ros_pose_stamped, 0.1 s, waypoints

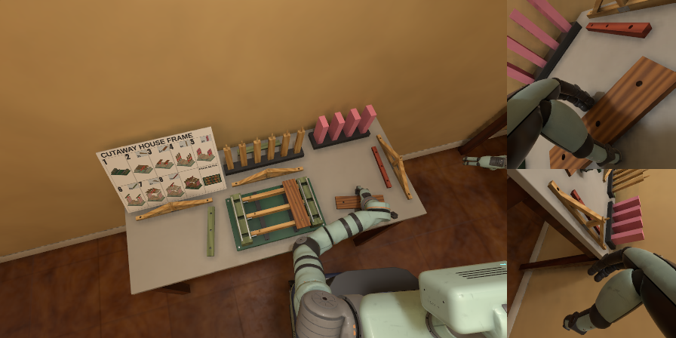R 539 -515 123, 36 -14 -92, 35 94 0, 61, tips 13 3 104, 18 76 105, 3 76 105. L 457 -75 14, 0 0 -100, -100 5 0, 67, tips 12 0 105, 18 -79 105, 3 -79 105. Base. Camera 104 376 1175, 42 -2 -91, -7 -100 -2
right_pose: {position: {x: 0.5389, y: -0.5149, z: 0.1226}, orientation: {x: 0.172, y: 0.965, z: -0.036, w: 0.193}}
right_gripper: {position: 0.0605}
right_thumb: {thumb_x: 0.0128, thumb_y: 0.0026, thumb_z: 0.1044}
right_index: {index_x: 0.0180, index_y: 0.0755, index_z: 0.1054}
right_middle: {middle_x: 0.0033, middle_y: 0.0758, middle_z: 0.1053}
left_pose: {position: {x: 0.4573, y: -0.0754, z: 0.0137}, orientation: {x: -0.690, y: 0.723, z: 0.001, w: 0.001}}
left_gripper: {position: 0.0669}
left_thumb: {thumb_x: 0.0124, thumb_y: 0.0004, thumb_z: 0.1048}
left_index: {index_x: 0.0178, index_y: -0.0793, index_z: 0.1054}
left_middle: {middle_x: 0.0035, middle_y: -0.0788, middle_z: 0.1053}
base: {forward: 0.0000, left: 0.0000, turn_left: 0.000}

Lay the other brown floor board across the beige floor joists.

right_pose: {position: {x: 0.5385, y: -0.5144, z: 0.1229}, orientation: {x: 0.168, y: 0.966, z: -0.038, w: 0.193}}
right_gripper: {position: 0.0609}
right_thumb: {thumb_x: 0.0126, thumb_y: 0.0026, thumb_z: 0.1044}
right_index: {index_x: 0.0180, index_y: 0.0757, index_z: 0.1054}
right_middle: {middle_x: 0.0036, middle_y: 0.0757, middle_z: 0.1053}
left_pose: {position: {x: 0.4575, y: -0.0751, z: 0.0138}, orientation: {x: -0.691, y: 0.723, z: 0.000, w: -0.002}}
left_gripper: {position: 0.0542}
left_thumb: {thumb_x: 0.0144, thumb_y: -0.0106, thumb_z: 0.1048}
left_index: {index_x: 0.0178, index_y: -0.0693, index_z: 0.1054}
left_middle: {middle_x: 0.0035, middle_y: -0.0678, middle_z: 0.1053}
base: {forward: -0.0004, left: -0.0007, turn_left: 0.001}
